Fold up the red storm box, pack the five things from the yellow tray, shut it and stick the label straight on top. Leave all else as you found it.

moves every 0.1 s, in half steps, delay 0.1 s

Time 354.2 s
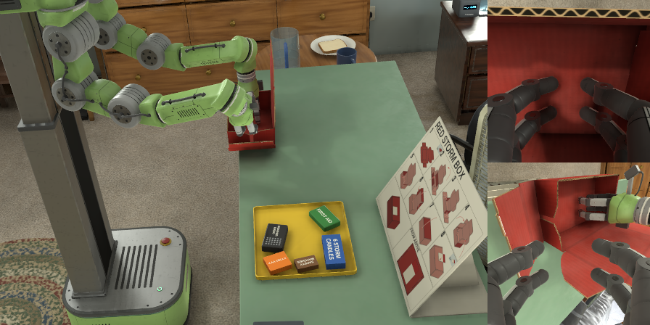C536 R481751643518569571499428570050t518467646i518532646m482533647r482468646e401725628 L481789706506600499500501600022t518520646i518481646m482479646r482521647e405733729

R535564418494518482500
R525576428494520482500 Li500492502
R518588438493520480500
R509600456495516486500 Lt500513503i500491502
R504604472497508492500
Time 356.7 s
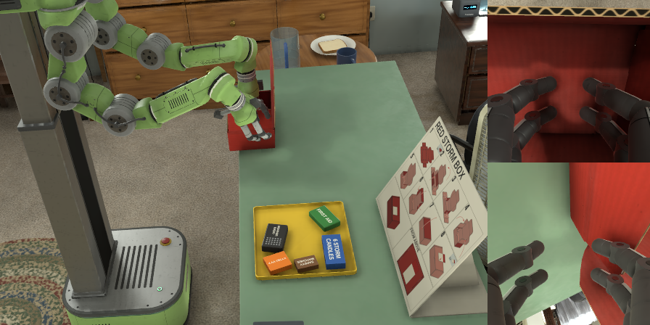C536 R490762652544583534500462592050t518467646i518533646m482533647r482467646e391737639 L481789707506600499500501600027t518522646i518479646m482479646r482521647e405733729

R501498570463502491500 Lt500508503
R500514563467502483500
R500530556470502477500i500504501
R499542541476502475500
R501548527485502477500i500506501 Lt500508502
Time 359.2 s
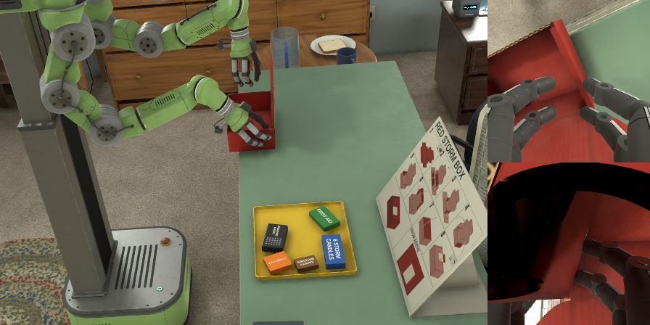C536 R490783667568573500500500600022t518483645i518521645m482513644r482483645e375748643 L481761724511598486546507589027t518521647i518478647m482479646r482521647e402726738

R498504497t501509497i500482494m500490496r500515494
R499504496t500510496i500481493m500489495r500516493 L496500498
R515504496t500510496i500481493m500488495r500517493
R533504497t500511496i500479492m500487495r500518493
R532504499t500512495m500486494r500519492 L500500500
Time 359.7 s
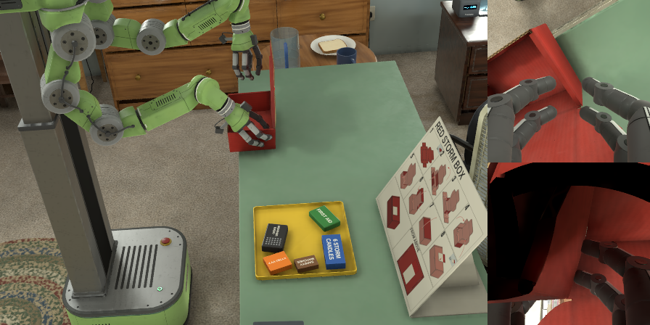C536 R492783667568573500500500600020t518484645i518519645m482512643r482484644e376748644 L481759727511598486549507587026t518521647i518478647m482479646r482521647e403725739

Ri500478491m500484493r500520491
Rt500514494i500477491m500483493r500521491
Rt500515494i500476490m500482492r500522490
Rt500516493i500475489m500481491r500524489
hold
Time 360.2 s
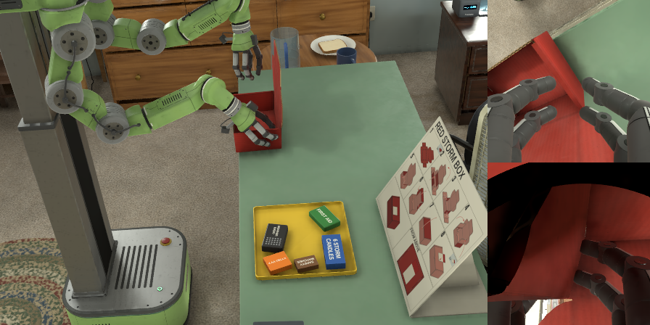C536 R496783667568573500500500600019t518484645i518518645m482512643r482485645e380748645 L481759728511598486549507587026t518521647i518478647m482479646r482521647e403725739

R500504500t500517492i500473488m500479490r500526488
Rt500518491i500472487m500478489r500527486
Rt500519491i500472486m500477488
Rt501519491m500477488r500528485
Rt500518491i500478488m500477488r500528485 B501499500
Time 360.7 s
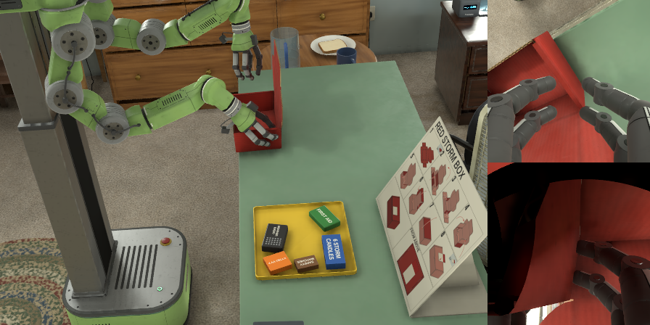C536 R496784666568573500500500600010t518486644i518512643m482509642r482487644e380748645 L481759727511598486549507587026t518521647i518478647m482479646r482521647e403725739

Ri500483491m500476487 B504492500
Rt500517491i500482490r500527484 B511481500
Ri500481490m500474486 L501500494500500500500 B518469500
Rt500514493i500486493m500479489r500523487 B524458500
Rt500512493i500487494m500480490r500522488 B528450500
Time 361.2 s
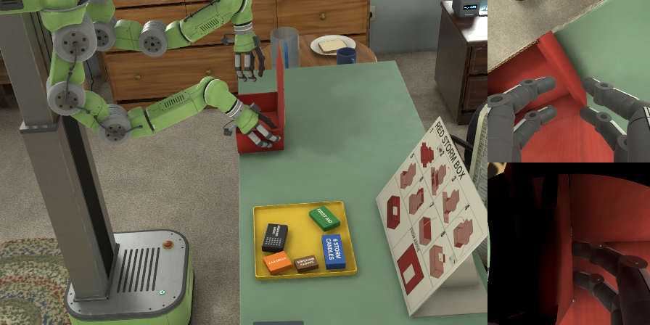C536 R499783661568573499500501600004t518489643i518508642m482509642r482490643e384748638 L485759722511598485549508587026t518521647i518478647m482479646r482521647e407725732

Rt500513493i500485493m500479489r500523487 B531444500
Rt500516491i500481490m500475486r500527484 B532442500
Rt500519489i500477487m500471482r500531481 B532443500
Rt500521487i500474485m500469480r500533478 B530447501
B527454500
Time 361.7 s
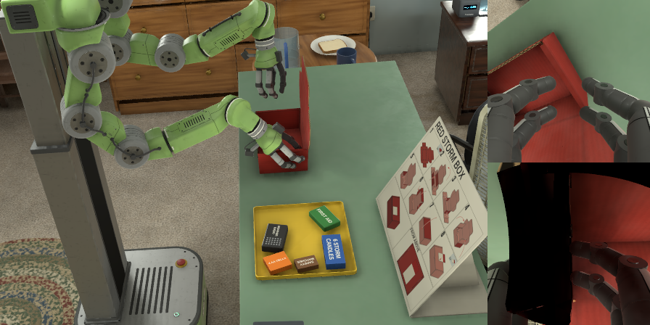C536 R516784632568573500500500600004t518489643i518509642m482509642r482490643e400748610 L502759693511598486549507587026t518521647i518478647m482479646r482521647e423725704

B521463500
Rt500520488 B515473500
Ri500475486 B508485500
hold
hold
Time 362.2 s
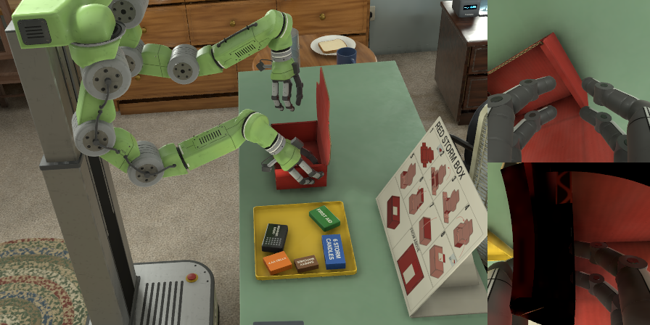C536 R527784614568573500500500600003t518490642i518509642m482509642r482490643e410748593 L512759675511598486549507587026t518521647i518478647m482479646r482521647e432725687

hold
hold
hold
Rt500518490i500478488m500471482r500530481
Rt500513493i500485493m500477488r500523487
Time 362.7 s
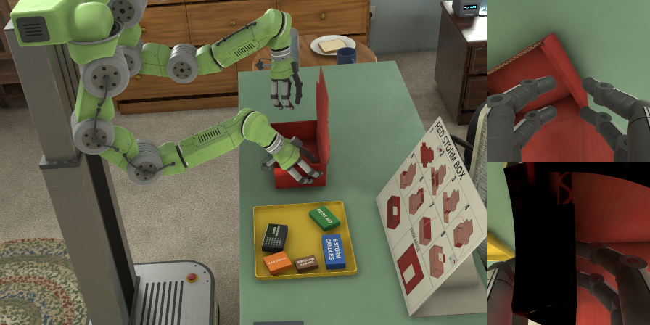C536 R526784615568573500500500600003t518490642i518509642m482509642r482490643e410748593 L511759676511598486549507587026t518521647i518478647m482479646r482521647e433725687

Rt500516491i500481490m500473484r500527483
Rt500519489i500477488m500470481r500531480
Rt500521488i500475486m500468479r500533478
R500500500500500500500t500518489i500478488m500472483r500530481e500488500
R499508498t500512494i500487495m500480490r500522488e500490500
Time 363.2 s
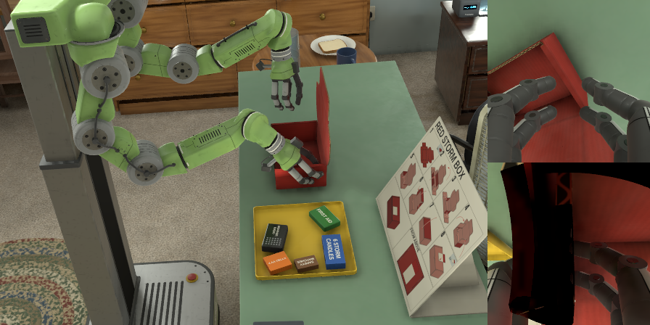C536 R526784615568573500500500600003t518490642i518509642m482509642r482490643e410748593 L512759676511598486549507587026t518521647i518478647m482479646r482521647e433725687

R500518497500500497500t500508496i500493497m500485493r500517491
R502526496t500504498i500499500m500491497r500511495
R504534495499498498500i500499501
R502538496499498496500t500502500i500500501m500493498r500508497
R500530497501500489500t500500501r500506498
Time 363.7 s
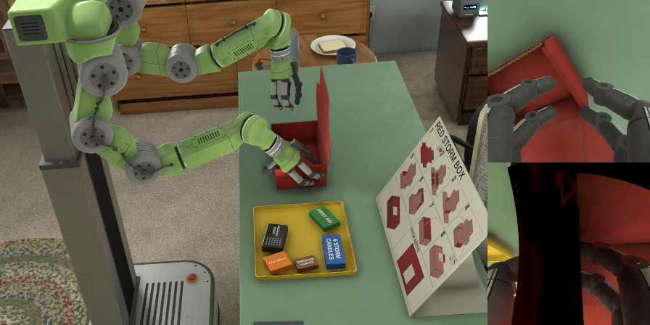C536 R526785615570571500499500600005t518489642i518511643m482510643r482490642e409747593 L511759676511598486549507587026t518521647i518478647m482479646r482521647e433725687

R496526498501500484500t500499501i500495497m500494498r500504499
R495530496499500483500i500496497m500495498r500503499
R493532498498500484500t500499500i500497498
R494532495i500498499m500496499
R495526494500502493500i500499500r500504499
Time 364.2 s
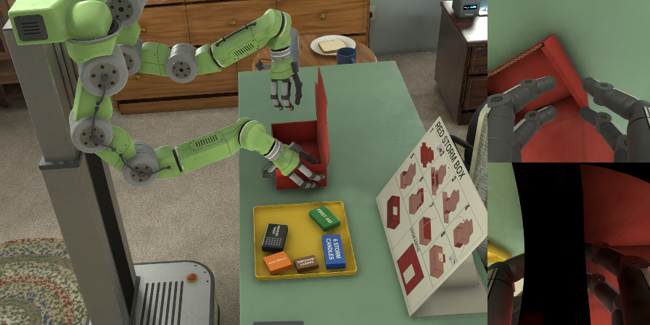C536 R527786615574567501498500600007t518488643i518511643m482511643r482489643e407748592 L511759676511598486549507587026t518521647i518478647m482479646r482521647e433725687

R497518492500502500500m500497499
R501508494499502506500
R502498496498502507500r500503499
R502494496500500503500t500497501i500502501m500501500r500499500
R499494498500500500500t500492502i500509502m500508502r500492502
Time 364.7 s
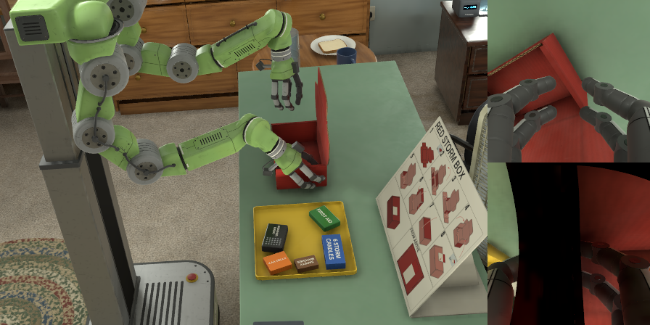C536 R527787615568573501499500600008t518487643i518511643m482511643r482489643e411747593 L512759676511598486549507587026t518521647i518478647m482479646r482521647e433725687

Rt500489503i500513503m500513503r500487503
R497496500500500500500t500491503i500512503m500513503r500488503
R497496500m500508502
R497490500500500503500t500498500
R486468501500500513500i500501500m500501500
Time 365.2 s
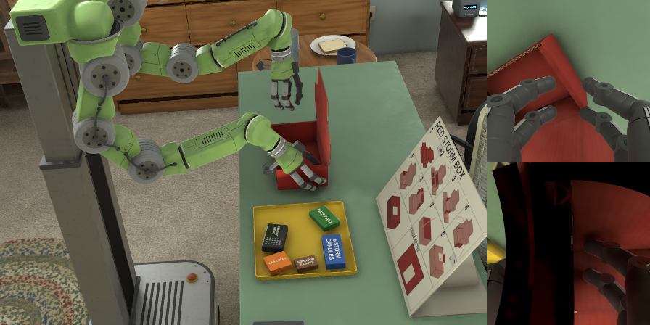C536 R527786614567574501499500600032t518476647i518524647m482524647r482476647e411746593 L512759676511598486549507587026t518521647i518478647m482479646r482521647e433725687

R474442502501500524500
R468432501499500531500
R470434500498500534500
R472440499500500536500
R474448499500500533500
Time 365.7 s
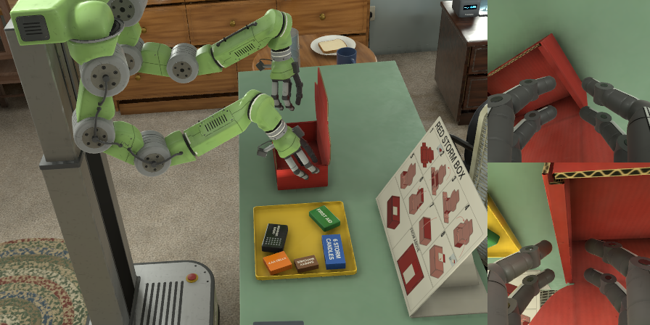C536 R521775615551586500499500600034t518475646i518525647m482525647r482475647e417740595 L512759676511598486549507587026t518521647i518478647m482479646r482521647e433725687

R483466501500500520500
R492486499500500510500
hold
hold
R490484464501498517500t500497500i500503500m500503500r500497500 L500456507499530496500
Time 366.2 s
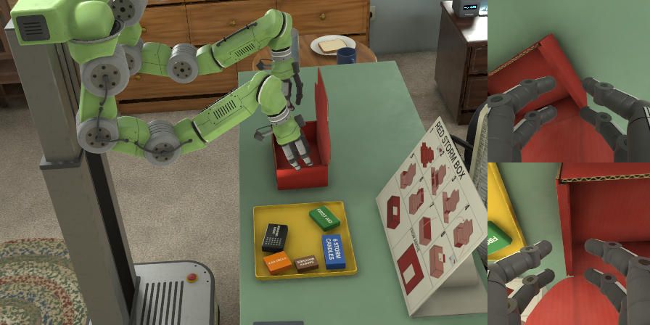C536 R517768614537593500499500600034t518475646i518525647m482525647r482475647e423735596 L512759676511598486549507587026t518521647i518478647m482479646r482521647e433725687

R485472431498492534500t500491500i500508500m500508500r500491500e524480495 L505416516498562491500e526444511
R492476408494470532500t500488500i500512500m500512500r500487500 L515398519499582488500
R503492402491446522500r500490500 L524412515500588490500
R508502398491432512500 L542432508502586493500
R511504399493428508500 L562450503502578496500
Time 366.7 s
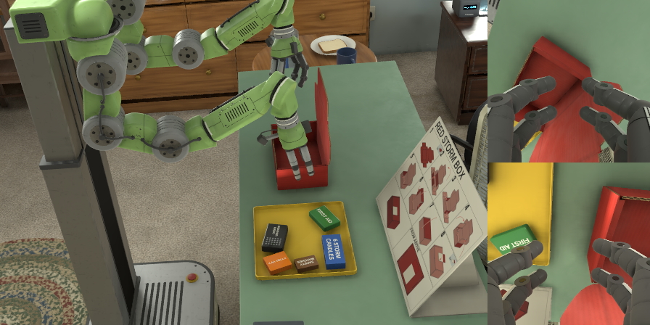C536 R515765598519598502479502598055t518464646i518535647m482535647r482465647e431730592 L514742679508598480586503551026t518521647i518478647m482479646r482521647e439712690

R515508401490426507500 L583470497503562498500
R520508404490426507500 L591482494504544499500
R522510407490426507500 L562492493504524499500
R525512408490428507500 L522496496
R526514409492428506500
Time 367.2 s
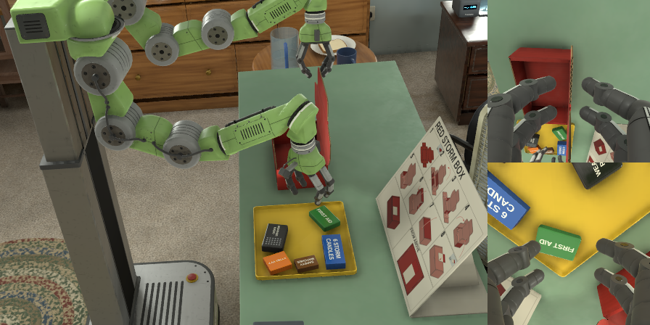C536 R520767573509599505423503564058t518463646i518537647m482537647r482463647e442728582 L533734678498598481600503503026t518521647i518478647m482479646r482521647e461699690

R530514411491428504500
R536518415491428504500
R539520422491434504500e536492478 Le493468500
R526512452492458503500e540486477 L501502502500500500500
R509504483e518492491
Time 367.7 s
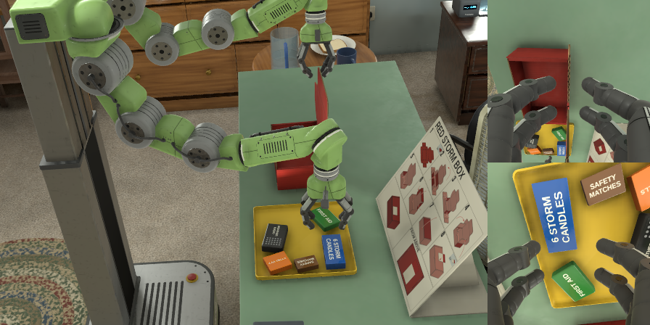C536 R529772550501600502400500507058t518463646i518537647m482537647r482463647e456724572 L533734678499598481600502503026t518521647i518478647m482479646r482521647e460698689

hold
hold
R497496502499500498500
hold
L496500501
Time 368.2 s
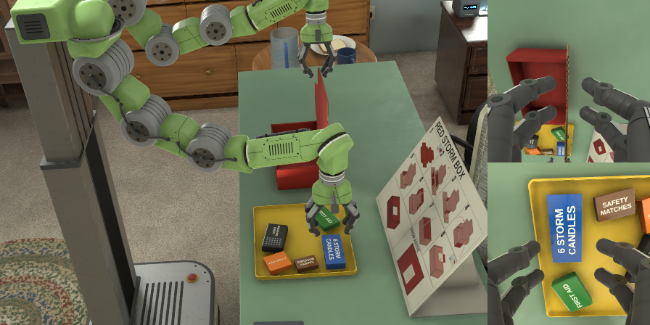C536 R530772548500600500400500499058t518463646i518537647m482537647r482463647e458723571 L533734678499598481600501503026t518521647i518478647m482479646r482521647e460696689

L497500502
hold
R497496502
hold
L496498501
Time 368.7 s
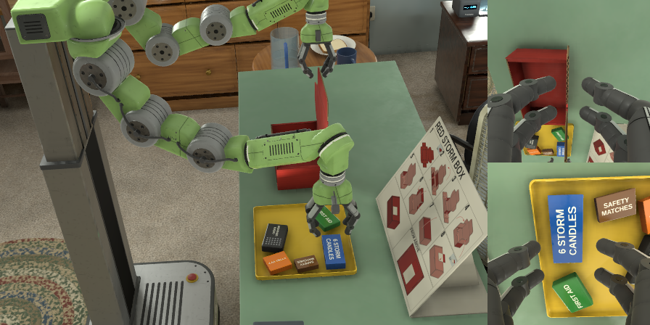C536 R530773548500600500400500499058t518463646i518537647m482537647r482463647e458723571 L534734678499598481600501503026t518521647i518478647m482479646r482521647e460696689

R497520502
R500556503
R500576503
R500568503
R498546501
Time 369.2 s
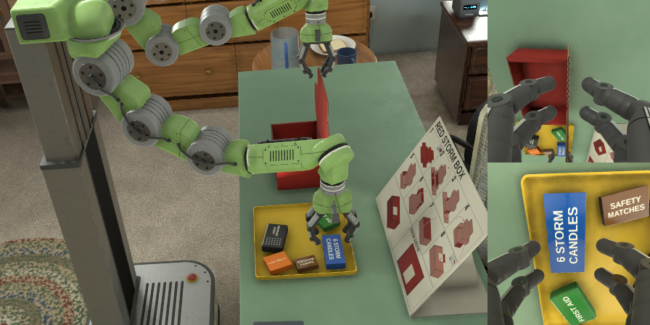C536 R531782548499600500400499499059t518463646i518537647m482537647r482463647e457726571 L533734678499598481600501503026t518521647i518478647m482479646r482521647e460696689

R496520501
hold
hold
Rt500505500i500495500m500495500r500505500
hold
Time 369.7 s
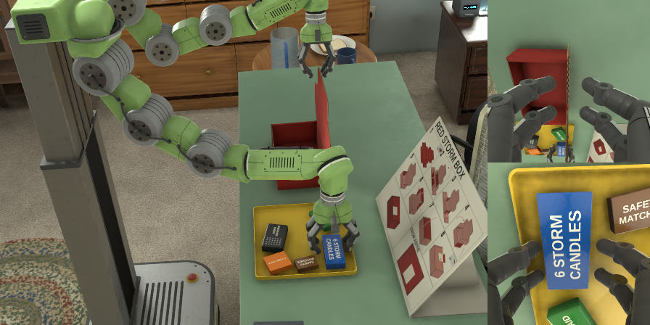C536 R531788548500600500400500499059t518463646i518537647m482537647r482463647e457728571 L533734678499598481600501503026t518521647i518478647m482479646r482521647e460696689

Rt500505500i500495500m500495500r500505500
Rt500505500i500495500m500495500r500505500
Ri500495500m500495500r500505500
Rt500505500i500495500m500495500r500505500
Rt500501499i500498499m500498499r500502499
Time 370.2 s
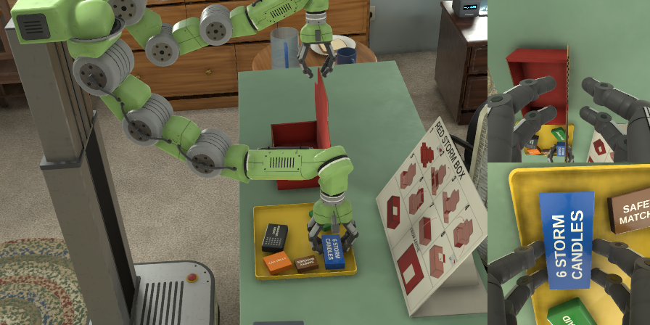C536 R531788548500600500400500499046t518469647i518531647m482531647r482469647e457728571 L533734678499598481600501503026t518521647i518478647m482479646r482521647e460696689

Rt500505499i500492498m500492498r500508498
Rt500508498i500487497m500487497r500513497
Rt500510498i500486497m500486497r500514497
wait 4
R497496502
hold
hold
hold
R497464502500504500500
R495432506502514499500
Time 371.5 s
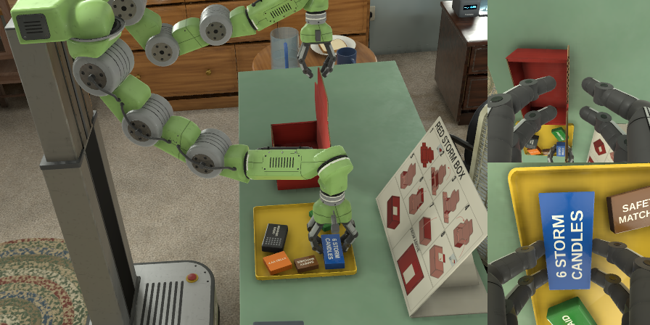C536 R531788548500600500400500499043t518470646i518530646m482530646r482471647e456728571 L533734678499598481600501503026t518521647i518478647m482479646r482521647e460696689

R483418531502540499500
R468428560500566500500
R458440583500574500500
R454452595500568500500
R455466602503562500500
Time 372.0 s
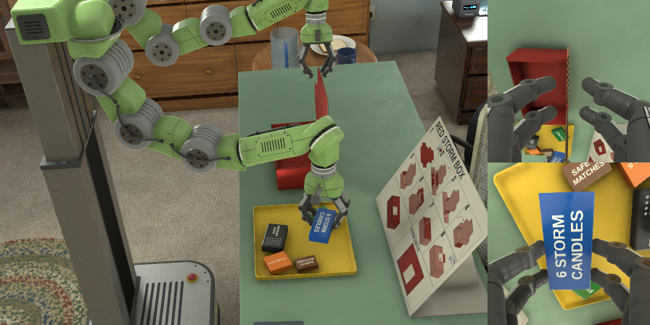C536 R526771558501600500407501538043t518470646i518530646m482530646r482471647e451726577 L533734678499598481600501503026t518521647i518478647m482479646r482521647e460696689

R460472606503562500500
R470480609503566500500
R477484611502568503500
R483488613504572502500
R487490615503574500500
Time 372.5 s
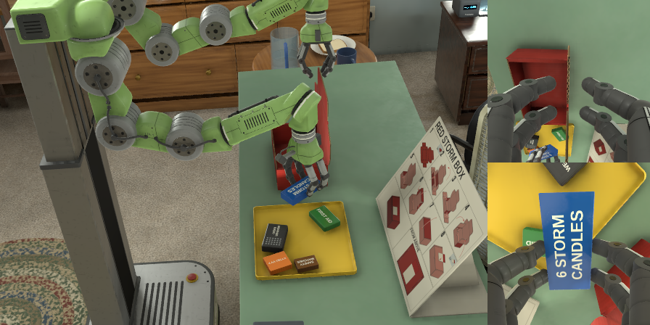C536 R517765585502600500443501582043t518470646i518530646m482530646r482471647e441724588 L533734679499598481600501503026t518521647i518478647m482479646r482521647e460696689

R490494616502574499500
R493494616502566499500
R496498614503542500500
R501498613
R505500612
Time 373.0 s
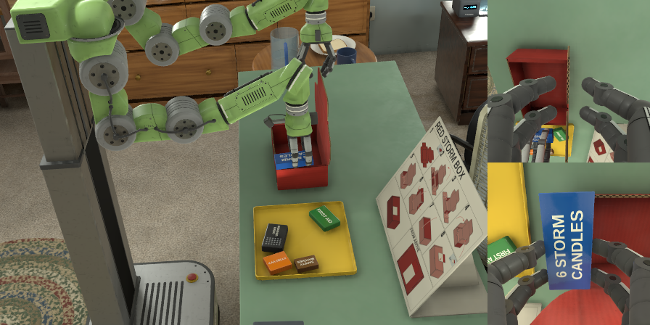C536 R515764615503600499496501600043t518470646i518530646m482530646r482471647e440719599 L533734679499598481600501503026t518521647i518478647m482479646r482521647e460696689

R507502611
R507504611
R505510609e530492553
R502532594502500499500
R497558572
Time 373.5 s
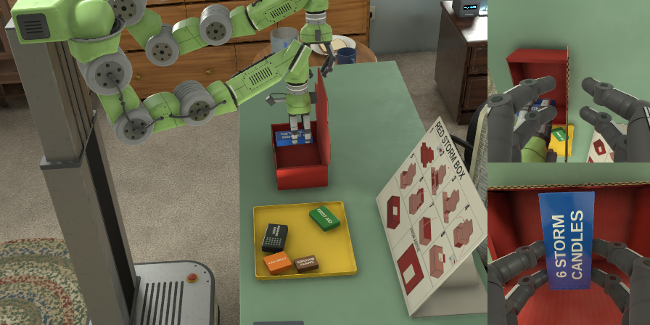C536 R517765644502600500497500600043t518470646i518530646m482530646r482471647e446715612 L533734679499598481600501503026t518521647i518478647m482479646r482521647e460696689

R499576541
R498582514
R499574498
R498558494t500507499i500490498m500490498r500510498
R498532494t500502499i500497499m500497499r500503499
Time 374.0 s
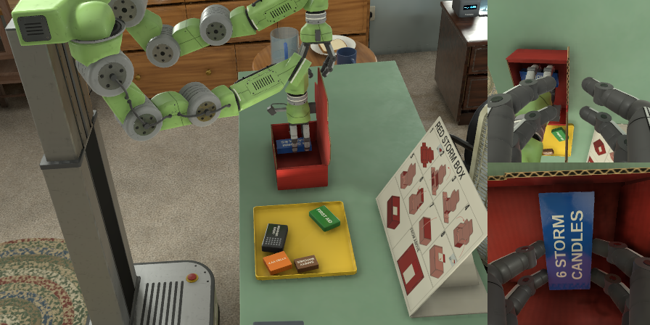C536 R518783654502600500497500600043t518470646i518530646m482530646r482471647e448721617 L533734679499598481600501503026t518521647i518478647m482479646r482521647e460696689

Rt500499500i500501500m500501500r500499500
Rt500499500i500501500m500501500r500499500
Rt500498500i500502500m500502500r500498500
Rt500498500i500502500m500502500r500498500
Rt500495500i500505500m500505500r500494500
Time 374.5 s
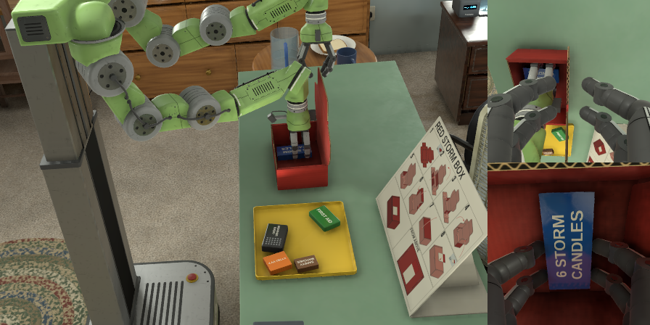C536 R518788654502600500497500600047t518468647i518532647m482532647r482469647e448722617 L533734679499598481600501503026t518521647i518478647m482479646r482521647e460696689

Rt500495500i500505500m500505500
hold
R497500500
hold
hold
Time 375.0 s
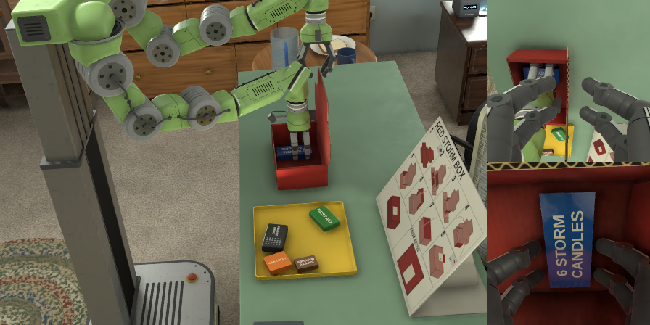C536 R518788654502600500497500600058t518463646i518537647m482537646r482463647e448722617 L533734679499598481600501503026t518521647i518478647m482479646r482521647e460696689

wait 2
R498498497
hold
R499500496
hold
R498498497
hold
R496492498
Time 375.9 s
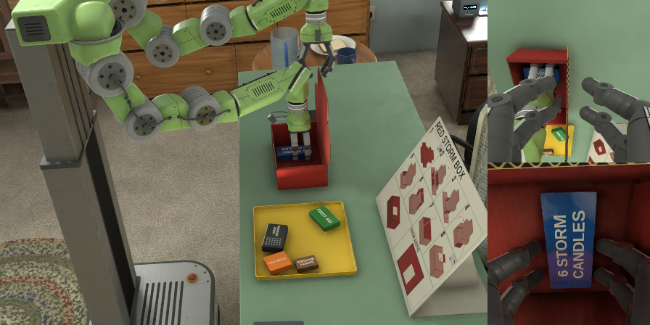C536 R518788654502600500497500600058t518463646i518537647m482537646r482463647e448723617 L533734679499598481600501503026t518521647i518478647m482479646r482521647e460696689

R497462500
R499428498
R500406490
R497408477500498500500
R497428450498486501500
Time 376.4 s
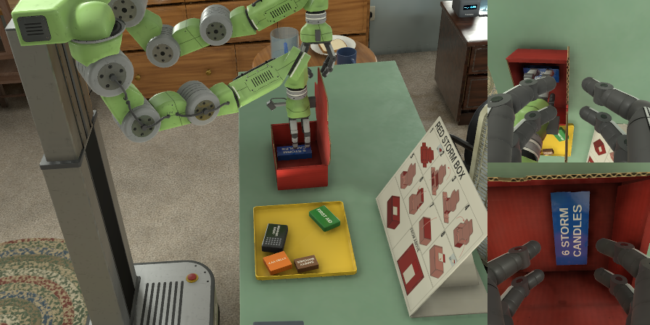C536 R518773653503600501497500600058t518463646i518537647m482537646r482463647e448718616 L533734679499598481600501503026t518521647i518478647m482479646r482521647e460696689

R498452421498472501500t500497500i500503500m500503500r500497500
R496476400500462503500t500496500i500505500m500504500r500496500
R494486394500460503500i500504500m500504500r500496500
R492494390498460501500
R490496394498462501500
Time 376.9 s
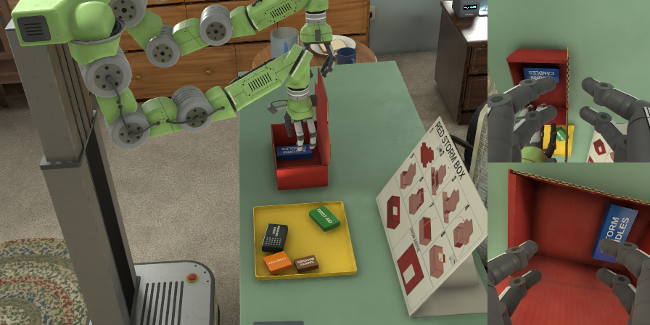C536 R517764631502600501470500595066t518459646i518541647m482541646r482459647e445717607 L533734679499598481600501503026t518521647i518478647m482479646r482521647e460696689

R487496394498460501500
R487498394498460501500
R483502395498458501500
R478504396498458501500
R472506398497456500500
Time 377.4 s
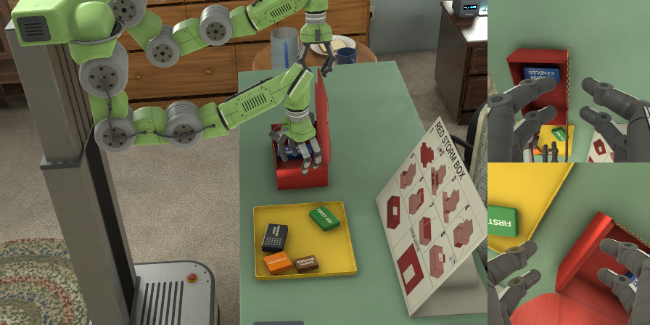C536 R514764604501600501438500578066t518459646i518541647m482541646r482459647e439721595 L533734679499598481600501503026t518521647i518478647m482479646r482521647e460696689

R466510403497456500500
R459514403498458501500
R457518404498458501500
R454520407498458501500e468514474
R452522411498460501500e466510478
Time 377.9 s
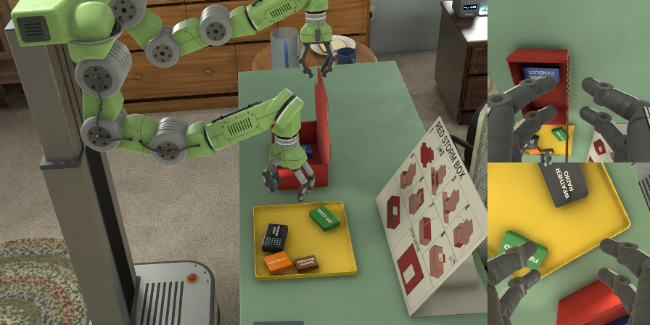C536 R505768578501600501413500549066t518459646i518541647m482541646r482459647e432727587 L533734679499598481600501503026t518521647i518478647m482479646r482521647e460696689

R449524413498460501500
R446526420498462501500
R466514448497476500500
R485504481497490500500
hold
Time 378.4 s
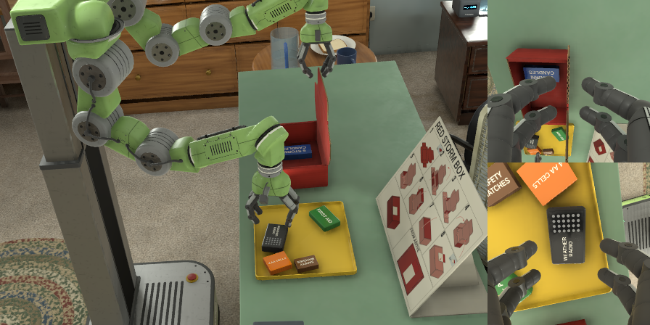C536 R494773560501600501403500523066t518459646i518541647m482541646r482459647e423732582 L533734678499598481600501503026t518521647i518478647m482479646r482521647e460696689

hold
hold
hold
hold
R498500501
hold
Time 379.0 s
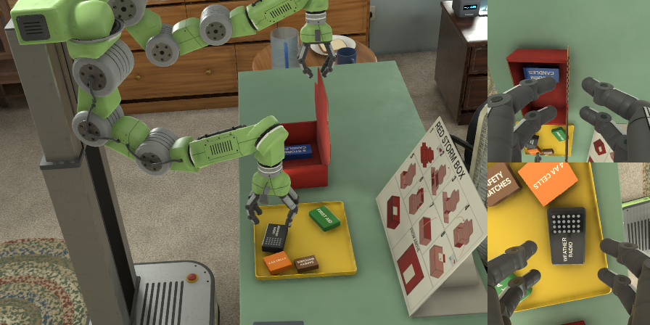C536 R494773560500600500403500522066t518459646i518541647m482541646r482459647e423732582 L533734678499598481600501503026t518521647i518478647m482479646r482521647e460696689

R500498503
hold
hold
R502534509
R507568515500498500500
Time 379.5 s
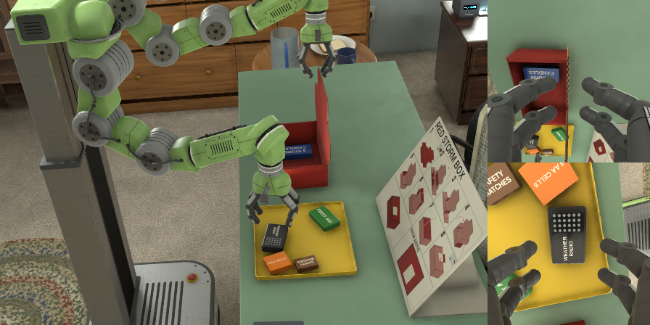C536 R495773561500600500403500522066t518459646i518541647m482541646r482459647e423732582 L533734679499598481600501503026t518521647i518478647m482479646r482521647e460696689

R507576512
R504558505
R498532501
hold
hold
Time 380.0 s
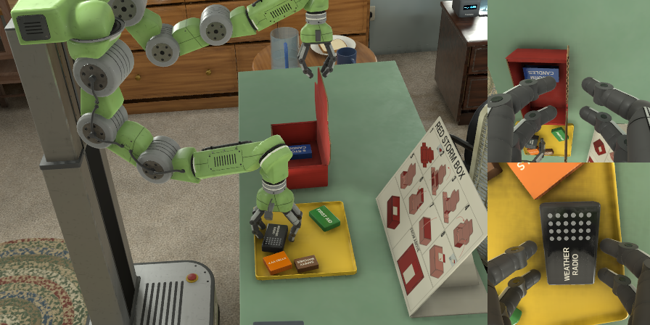C536 R496788563500600500402500521066t518459646i518541647m482541646r482459647e423739583 L533734678499598481600501503026t518521647i518478647m482479646r482521647e460696689

Rt500503500i500497500m500497500r500503500
Rt500505500i500495500m500495500r500505500
hold
Rt500505500i500495500m500495500r500505500
Rt500505500i500495500m500495500r500505500
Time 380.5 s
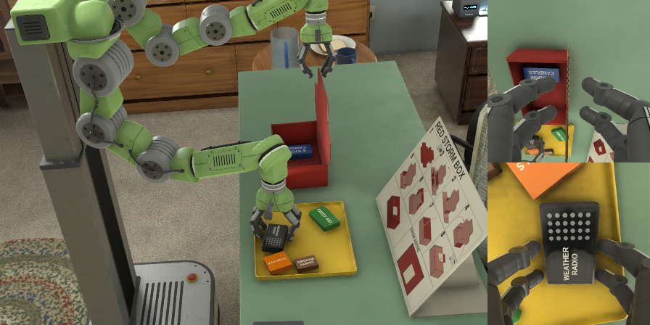C536 R496788563500600500402500521058t518464646i518537647m482537646r482463647e422739583 L533734679499598481600501503026t518521647i518478647m482479646r482521647e460696689

Rt500505500i500495500m500495500r500505500
Rt501500500i500499500m500495500r500505500
Rt500502499i500496499m500496499r500504499
Rt500506498i500491498m500491498r500509498
Rt500510498i500486497m500487497r500514497
Rt500510498i500486497m500486497
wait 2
R498468501500502500500
R501440504500508500500
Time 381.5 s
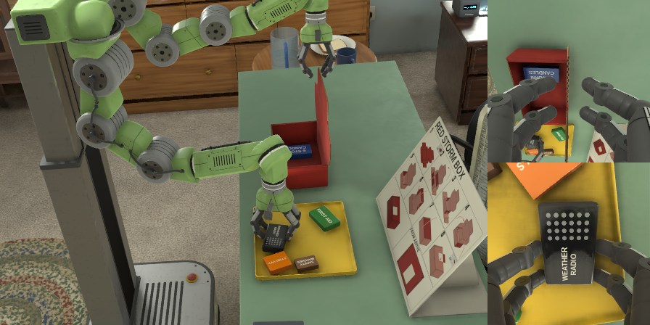C536 R496788563500600500402500521050t518467646i518534646m482533646r482467646e422739583 L533734678499598481600501503026t518521647i518478647m482479646r482521647e460696689

R510426520500536500500
R519434541500566500500
R529444564500578500500
R535456579501574502500
R542464588500568500500
